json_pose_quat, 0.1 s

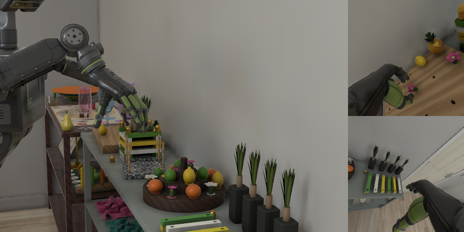R 432 -452 319, 0 0 -100, 98 -22 0, 96, tips 15 -12 123, 21 106 124, 4 106 125, -13 107 122, -28 104 102. L 348 665 89, 4 14 -99, -96 -28 -8, 38, tips 15 -20 124, 24 -73 125, 6 -74 125, -10 -40 66, -21 -39 59. Base. Camera 584 -1655 580, -2 98 -19, 100 2 1
{"right": {"position": [0.432, -0.452, 0.319], "rotation": [0.001, -0.781, -0.625, -0.001], "gripper": 0.096, "thumb": [0.015, -0.012, 0.123], "index": [0.021, 0.106, 0.124], "middle": [0.004, 0.106, 0.125], "ring": [-0.013, 0.107, 0.122], "little": [-0.028, 0.104, 0.102]}, "left": {"position": [0.348, 0.665, 0.089], "rotation": [0.068, -0.801, 0.594, 0.027], "gripper": 0.038, "thumb": [0.015, -0.020, 0.124], "index": [0.024, -0.073, 0.125], "middle": [0.006, -0.074, 0.125], "ring": [-0.010, -0.040, 0.066], "little": [-0.021, -0.039, 0.059]}, "base": [0.000, 0.000, 0.000]}

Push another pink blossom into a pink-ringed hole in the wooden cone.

{"left": {"position": [0.349, 0.665, 0.077], "index": [0.024, -0.074, 0.125], "little": [-0.022, -0.039, 0.059]}}
